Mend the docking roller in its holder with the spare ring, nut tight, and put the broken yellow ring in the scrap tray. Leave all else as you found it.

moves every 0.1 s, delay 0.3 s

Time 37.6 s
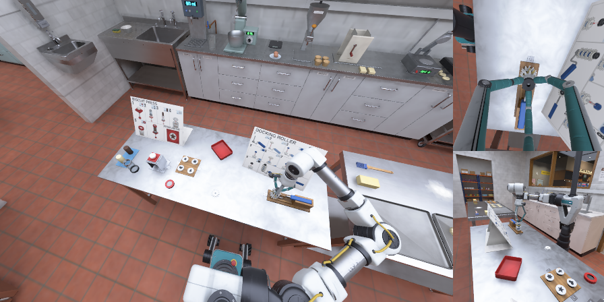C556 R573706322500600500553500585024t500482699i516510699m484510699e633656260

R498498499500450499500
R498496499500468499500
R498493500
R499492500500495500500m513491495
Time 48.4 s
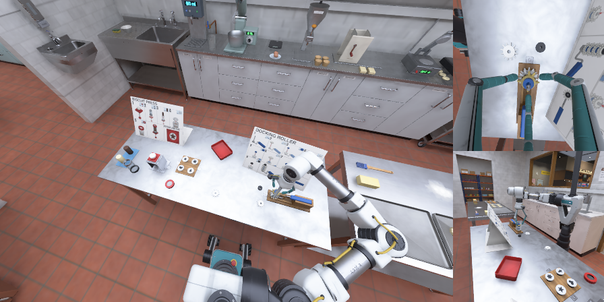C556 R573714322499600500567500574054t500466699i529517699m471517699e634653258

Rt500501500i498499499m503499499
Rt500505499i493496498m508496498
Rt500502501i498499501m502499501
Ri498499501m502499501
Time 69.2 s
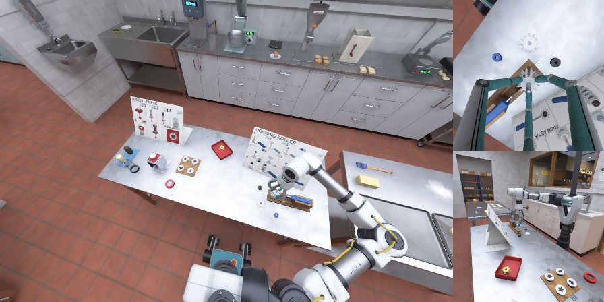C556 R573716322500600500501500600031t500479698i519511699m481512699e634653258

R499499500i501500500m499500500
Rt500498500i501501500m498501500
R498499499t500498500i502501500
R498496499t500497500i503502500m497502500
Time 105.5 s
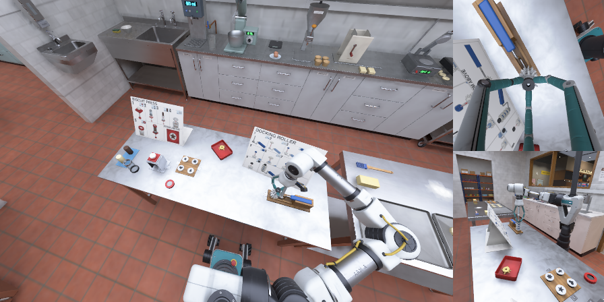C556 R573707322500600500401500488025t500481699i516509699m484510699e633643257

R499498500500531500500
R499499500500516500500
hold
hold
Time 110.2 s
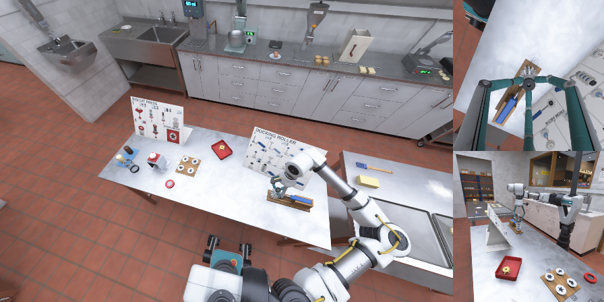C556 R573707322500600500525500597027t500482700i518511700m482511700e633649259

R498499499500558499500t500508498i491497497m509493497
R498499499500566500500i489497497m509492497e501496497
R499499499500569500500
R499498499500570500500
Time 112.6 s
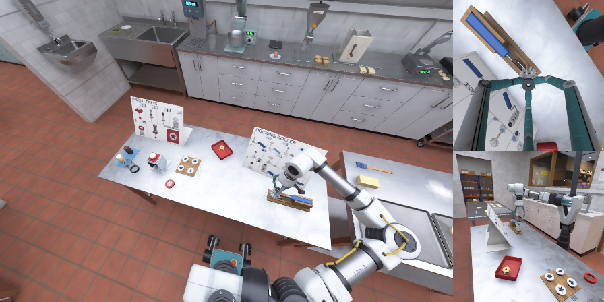C556 R573708322500600500400500509024t500482699i516509699m483509700e633643257

Rm510491496
hold
hold
hold
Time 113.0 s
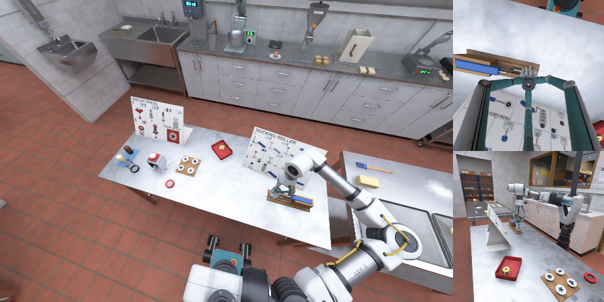C556 R573708322500600500419500559025t500482699i516510699m483509700e633642257

R499498500500499500500t500505498i493497498m507494497
R499498499500496500500t500502499i498499499m502498499
R498499499500484500500t500499500i501500500m499500500
R498499499500470500500t500499500i501501500m499501500
R498499499500453500500t500498500i502501500m499501500
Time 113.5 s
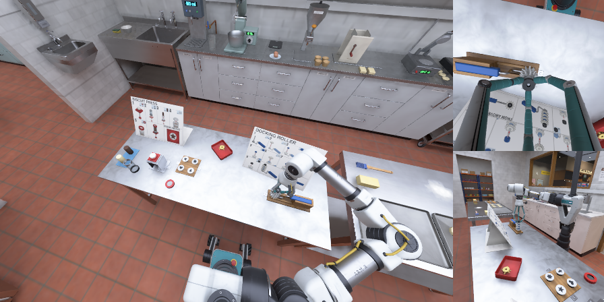C556 R573708322500600500420500560025t500481699i516510699m483509700e633642257

R499498500500440500500t500498500i502501500m499502500e501503499
R499499499500433500500t500496500i503502500m497502500
R499499499500430500500i503501500m497502500
R499499499500429500500
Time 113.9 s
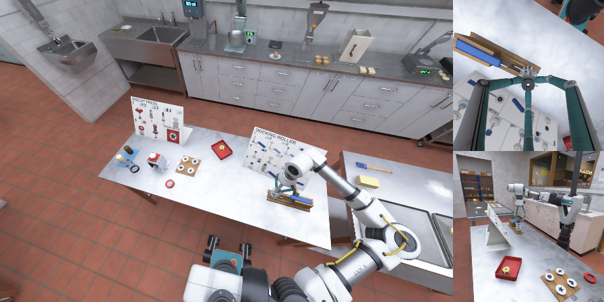C556 R573708322500600500403500525030t500479699i518511699m481510700e633643257

R499498500500429500500e501502499
R498498499500429500500t500499500i501500500
R498499499501429500500
R498499499501429500500
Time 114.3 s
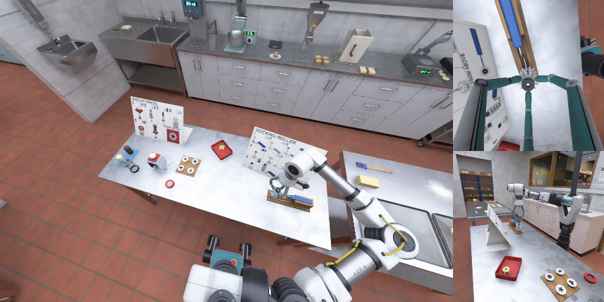C556 R573707322499600500417499445037t500475699i521512699m478512700e633644257

R499499499501429500500
R499499499500429500500e501503499
R499499499500429500500
R499498500500429500500
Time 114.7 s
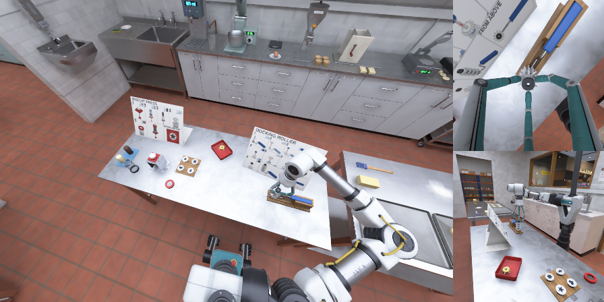C556 R573707322499600500486500401038t500475699i522512699m478513700e633645258

R499498500501429500500
R499499500501429500500e501502498
R498499499500430500500
R498499499500430500500
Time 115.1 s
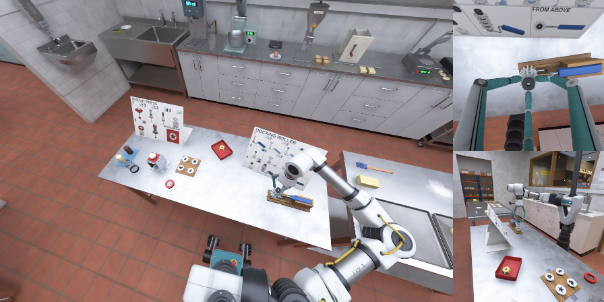C556 R573707322500600499566500424038t500475699i522512699m478513700e633646258

R498499499500429500500
R499499499500429500500
R499498499500429500500e501504499
R499499499500429500500
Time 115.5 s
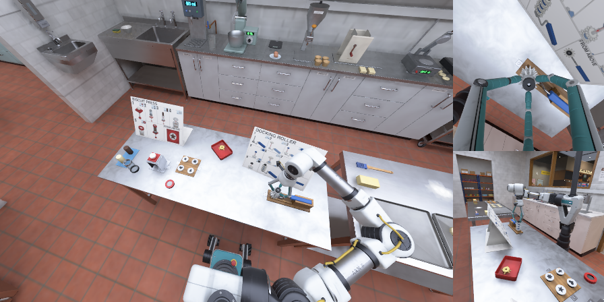C556 R573707322500600500600500499038t500475699i522512699m478513700e633647258

R499499499500431500500
R499499499500438500500e501502498
R499498499500450500500
R499498499500468500500
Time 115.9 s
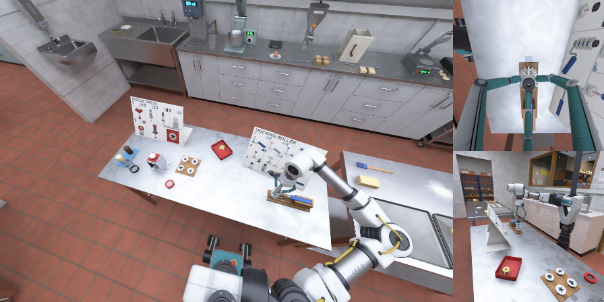C556 R573707322500600500567500574038t500475699i522512699m478513700e633648258

hold
hold
hold
hold
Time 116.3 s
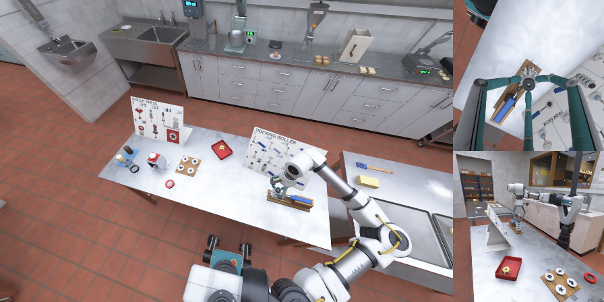C556 R573707322500600500518500598038t500475699i522512699m478513700e633649259

R498499500500501500500t500502500i498499500m503498499
Rt500507500i493496500m505497499
R498499499500501500500t500510500i491495500m505498500
R499499499500503500500t500504500i496498500m504498500
R499499499500515500500m501500500
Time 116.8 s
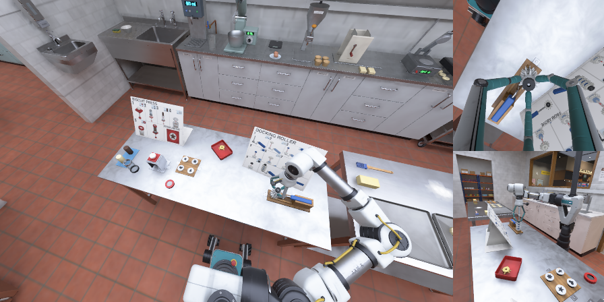C556 R573707322500600500517500599035t500476699i521512699m479512699e633649259

R499499499500530500500t500508497i488492495m512493496
R499499499500547500500t500518494i476486490m522486491
R499499499500559499500t500524491i468483485m529481486e501498498
R499499499500567499500t500516495i476489491m519486492
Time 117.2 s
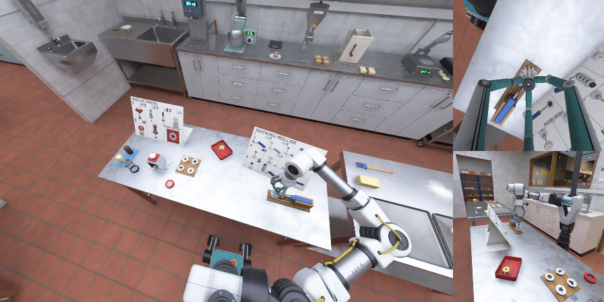C556 R573707322500600500527501596027t500481699i517509700m482511699e633649259

R499498499500570499500t500515495i477490491
R499498499500571500500e501498497
R499499499500571500500t500517494i474488489m522485490
R498499499500571500500t500516494i476489490m520486491
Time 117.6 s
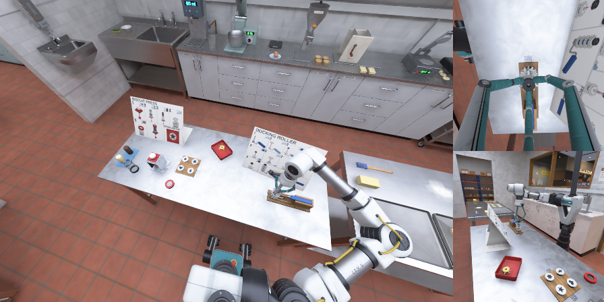C556 R573707322500600499582500557023t500483698i516508699m484510699e633648258

R498499499500571499500t500515495i477490491m519486492e502496496
R498498499500571499500
R498498499500571499500t500516495i476489490m520485491
R498499499500571500500t500514496i477489492m519486492
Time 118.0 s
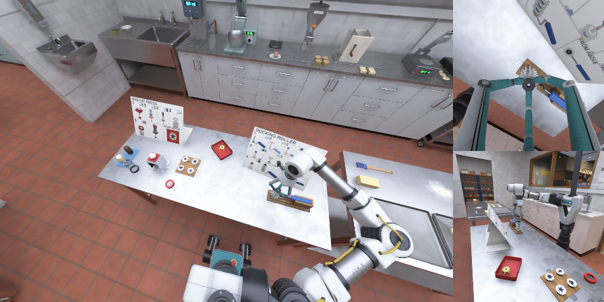C556 R573708322500600499597500476023t500483698i516509699m484510699e633648258

R499499499500571500500e501497497
R499498499500570500500i478489491
R499498499500570499500t500515495
R498499499500571499500i478490491
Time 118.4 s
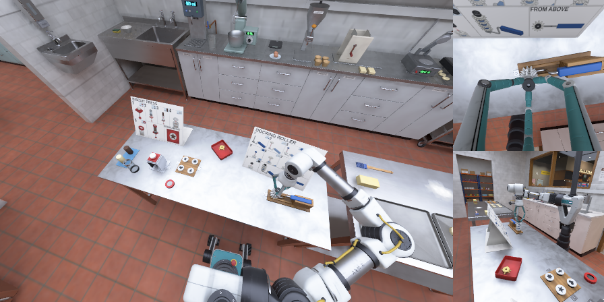C556 R573708322500600499546500411023t500483698i515509699m484510699e633646258

R498499499500570499500
R498499499500562500500t500517494i475488489m523485490e501497497
R498498500500551500500t500520493i472486488m525483488
R498498500500539500500t500522492i469485486m528482487
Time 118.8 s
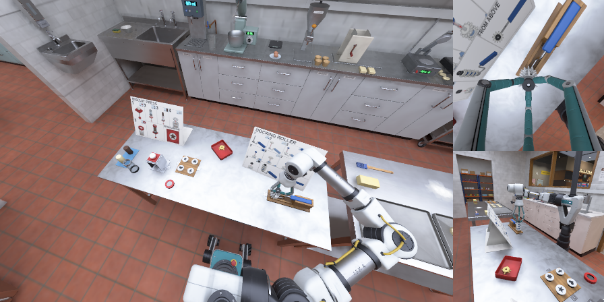C556 R573707322500600499464499407023t500482698i515509699m484509699e633645258

R498498500500530500500t500520493i472487488m525483488
R498498499500525500500t500522492i469485486m528482487
R498498499500523500500
R498498499500523500500i468486486m527481487
